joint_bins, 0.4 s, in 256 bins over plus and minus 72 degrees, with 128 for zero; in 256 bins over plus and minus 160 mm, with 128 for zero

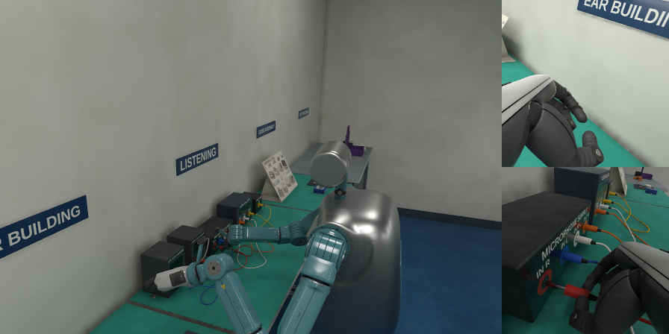R joints 46 15 -41 73 -13 -93 132, 629 -279 854, 55 -3 -83, -5 -100 0, 2, tips 18 34 106, 18 58 108, 7 45 62. L joints 17 39 13 130 24 -80 93, 525 381 1091, 72 -42 -55, -50 -87 0, 7, tips 17 -31 106, 18 -63 108, 6 -44 74. Torso joints 315. Base. Camera -82 1181 1710, 35 -90 -26, -93 -37 1

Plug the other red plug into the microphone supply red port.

129 127 128 125 128 129 128 0 128 128 128 128 128 128 128 128 128 128 128 128 128 128 128 128 19 128 128 128 128 128 128 128 128 128 128 128 128 128
